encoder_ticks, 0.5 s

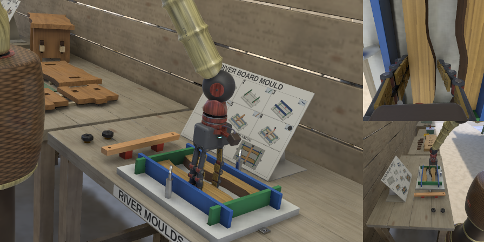R joints 53 46 37 63 0 33 -140, 423 -524 884, 0 0 -100, 100 -6 0, 57. Torso joints 419. Base. Camera -473 -1311 1464, 67 67 -32, 73 -67 10
2653,2572,2475,2769,2046,2418,458,57,419,0,0,2048

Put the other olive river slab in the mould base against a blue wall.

2653,2574,2474,2769,2046,2419,459,61,419,0,0,2048
